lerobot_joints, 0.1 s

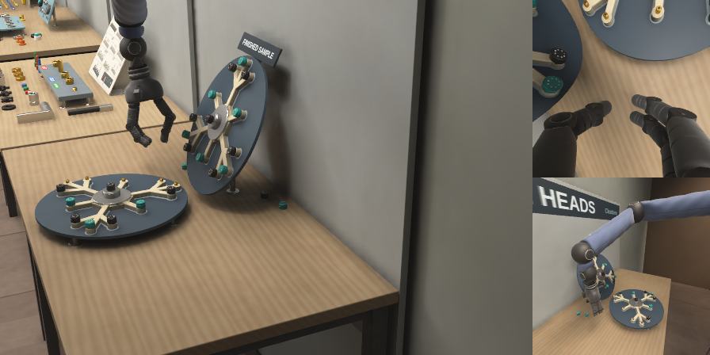R joints 87 33 -114 86 -75 -8 22, 813 -303 111, 0 -22 -98, -52 83 -19, 31, tips 0 -27 177, 15 26 178, -15 26 178. Torso joints 902. Base. Camera -594 -1781 822, 73 56 -39, 60 -80 -2
{"j1.pos": 87.4, "j2.pos": 33.2, "j3.pos": -114.1, "j4.pos": 85.8, "j5.pos": -74.6, "j6.pos": -8.3, "j7.pos": 22.4, "grip.pos": 20, "thumb_x.pos": 0.0, "thumb_y.pos": -27.2, "thumb_z.pos": 177.0, "index_x.pos": 15.2, "index_y.pos": 26.0, "index_z.pos": 178.0, "middle_x.pos": -15.2, "middle_y.pos": 25.7, "middle_z.pos": 178.0, "t1.pos": 902.2, "forward.pos": 0.0, "left.pos": 0.0, "turn_left.pos": 0.0}

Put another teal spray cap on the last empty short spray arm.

{"j1.pos": 88.0, "j2.pos": 29.1, "j3.pos": -116.2, "j4.pos": 79.1, "j5.pos": -74.5, "j6.pos": -5.9, "j7.pos": 0.3, "grip.pos": 20, "thumb_x.pos": 0.0, "thumb_y.pos": -27.5, "thumb_z.pos": 176.7, "index_x.pos": 15.2, "index_y.pos": 26.8, "index_z.pos": 177.9, "middle_x.pos": -15.2, "middle_y.pos": 25.5, "middle_z.pos": 178.0, "t1.pos": 897.8, "forward.pos": -0.1, "left.pos": 0.1, "turn_left.pos": 0.0}
